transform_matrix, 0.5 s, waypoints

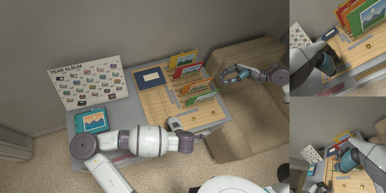R 715 -291 271, -13 93 -35, 95 1 -32, 13, tips 21 41 153, 30 74 155, 6 74 154. L 560 12 60, 1 -1 -100, -100 -9 -1, 12, tips 22 -42 153, 30 -74 154, 6 -75 155. Base. Camera 320 239 1080, 43 -9 -90, -22 -98 0
right matrix: 0.297 0.946 -0.127 0.715 0.376 0.007 0.927 -0.291 0.878 -0.323 -0.354 0.271; gripper: 0.013; thumb: 0.021 0.041 0.153; index: 0.030 0.074 0.155; middle: 0.006 0.074 0.154
left matrix: 0.089 -0.996 0.015 0.560 -0.996 -0.089 -0.011 0.012 0.012 -0.014 -1.000 0.060; gripper: 0.012; thumb: 0.022 -0.042 0.153; index: 0.030 -0.074 0.154; middle: 0.006 -0.075 0.155
base: 0.000 0.000 0.000

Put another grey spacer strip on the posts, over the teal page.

right matrix: 0.035 0.996 -0.085 0.719 0.319 0.070 0.945 -0.356 0.947 -0.060 -0.315 0.195; middle: 0.006 0.075 0.154
left matrix: 0.088 -0.996 0.014 0.560 -0.996 -0.088 -0.011 0.013 0.012 -0.013 -1.000 0.061; thumb: 0.022 -0.041 0.153; middle: 0.006 -0.075 0.154
